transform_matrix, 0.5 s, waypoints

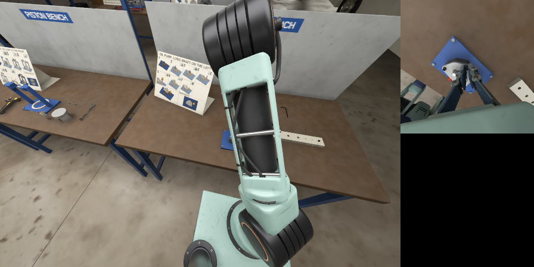R 473 29 84, -1 0 -100, 85 -52 0, 8. Base. Camera -9 151 671, 56 13 -82, 22 -98 0
matrix: 0.520 0.854 -0.007 0.473 0.854 -0.520 -0.005 0.029 -0.008 -0.004 -1.000 0.084; gripper: 0.008
base: 0.000 0.000 0.000

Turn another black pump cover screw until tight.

matrix: 0.593 0.805 -0.006 0.473 0.805 -0.593 -0.012 0.029 -0.013 0.002 -1.000 0.084; gripper: 0.022
